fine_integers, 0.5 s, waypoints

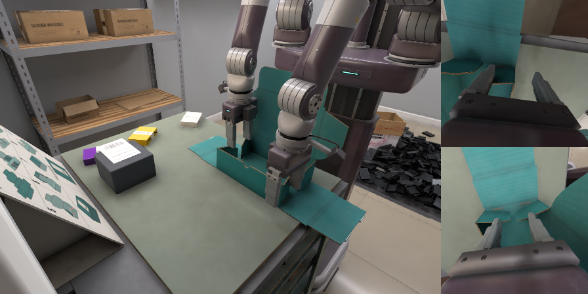R 423 -100 91, -4 0 -100, -100 5 4, 57. L 507 110 68, 0 0 -100, 100 -6 0, 80. Base. Camera 926 314 449, -61 -60 -51, -70 71 1
42348,-9971,9101,21396,-22552,-428,5722,50718,11000,6791,-22827,-21571,-92,8009,0,0,0

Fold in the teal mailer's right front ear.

42240,-10075,8024,21389,-22428,-690,5833,52111,7968,7093,-22774,-21628,2,8014,0,0,0
